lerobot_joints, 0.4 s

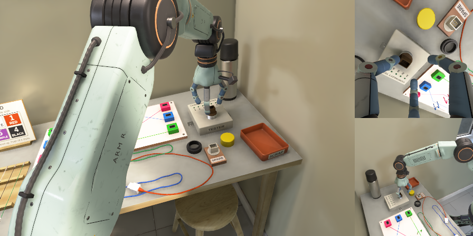R joints -5 35 69 -1 66 -133, 582 49 109, -1 1 -100, -74 67 1, 65, tips 0 -41 147, 35 20 147, -35 20 147. Torso joints 153. Base. Camera -18 -203 554, 67 43 -60, 46 -88 -12
{"j1.pos": -4.6, "j2.pos": 34.7, "j3.pos": 69.2, "j4.pos": -0.6, "j5.pos": 65.6, "j6.pos": -133.0, "grip.pos": 46, "thumb_x.pos": 0.0, "thumb_y.pos": -40.9, "thumb_z.pos": 146.9, "index_x.pos": 35.4, "index_y.pos": 20.0, "index_z.pos": 146.7, "middle_x.pos": -35.0, "middle_y.pos": 20.5, "middle_z.pos": 146.7, "t1.pos": 153.0, "forward.pos": 0.0, "left.pos": 0.0, "turn_left.pos": 0.0}

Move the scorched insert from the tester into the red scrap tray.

{"j1.pos": -4.3, "j2.pos": 39.9, "j3.pos": 63.8, "j4.pos": -0.5, "j5.pos": 65.3, "j6.pos": -126.4, "grip.pos": 33, "thumb_x.pos": 0.0, "thumb_y.pos": -28.9, "thumb_z.pos": 146.9, "index_x.pos": 24.4, "index_y.pos": 14.0, "index_z.pos": 146.7, "middle_x.pos": -25.0, "middle_y.pos": 14.5, "middle_z.pos": 146.7, "t1.pos": 153.1, "forward.pos": -0.1, "left.pos": 0.0, "turn_left.pos": 0.0}
